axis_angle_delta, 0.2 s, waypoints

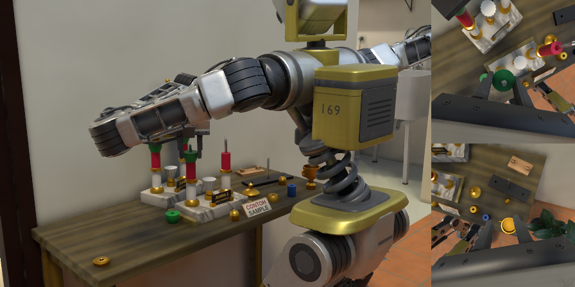R 317 -341 206, 37 20 -91, 48 -88 0, 40. L 391 89 189, 23 -20 -95, -66 -75 0, 40. Base. Camera -617 893 532, 72 -65 -24, -67 -74 -1

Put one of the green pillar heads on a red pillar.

right position: 0.1 0.1 0.0
left position: 0.0 0.0 -0.2; rotation: 0.16 -0.44 0.88 0.6; gripper: 5.4
base: 0.0 0.0 0.0
